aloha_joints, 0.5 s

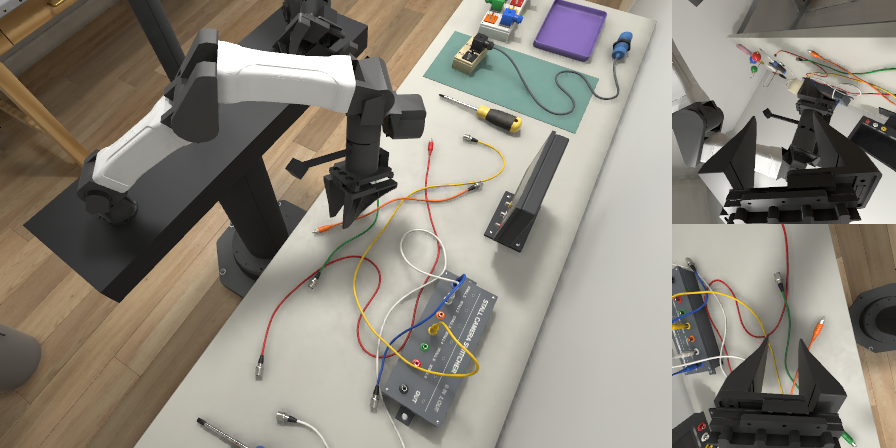R joints 42 56 49 82 116 -25, 437 -81 886, 22 -40 -89, -89 29 -35, 40. L joints 36 -41 160 -10 71 33, 251 65 982, 53 -79 -31, 53 60 -60, 75. Camera 653 -348 1511, -30 36 -88, 81 58 -4
[0.631, -0.713, 2.796, -0.175, 1.243, 0.572, 1.00, 0.739, 0.985, 0.854, 1.423, 2.027, -0.429, 0.54]

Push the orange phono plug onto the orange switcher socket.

[0.631, -0.713, 2.796, -0.175, 1.243, 0.572, 1.00, 0.806, 1.081, 0.882, 1.547, 2.053, -0.621, 0.53]
